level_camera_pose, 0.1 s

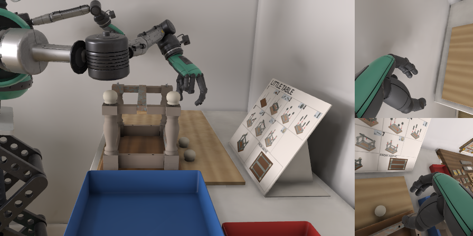R 47 233 1045, -1 100 2, 80 2 -60, 53, tips 15 13 125, 24 81 125, 6 81 125, -9 40 66, -21 39 60. L -279 158 1663, 0 100 -1, -71 0 -71, 53, tips 15 -12 125, 24 -80 126, 6 -81 126, -10 -40 66, -22 -39 60. Base. Camera 459, 1 27 96, 100 -4 0
R512558511499600502580502440053t500500500i500500500m500500500r500500500l500500500 L430539666500600499429500429053t500500500i500500500m500500500r500500500l500500500 B500500500

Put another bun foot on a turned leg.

R514570515500600503565502424053 Lr500500501l501500500
